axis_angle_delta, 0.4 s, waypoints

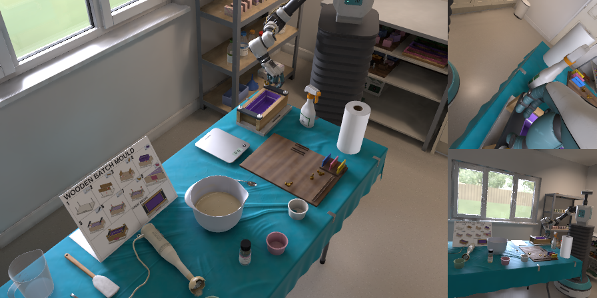R 410 -332 123, 0 0 -100, 31 95 0, 33, tips 19 24 125, 24 72 125, 6 72 125, -10 40 66, -22 39 60. Base. Camera 2376 -112 1434, -72 -18 -67, -24 97 0

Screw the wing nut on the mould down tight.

position: 1.0 -0.9 0.0; rotation: 0.04 0.00 1.00 4.5; thumb: -0.6 0.0 -0.1; index: 0.0 0.0 0.0; middle: 0.0 0.0 0.0; ring: 0.0 0.0 -0.1; little: 0.0 0.0 0.0
base: 0.0 0.0 0.0
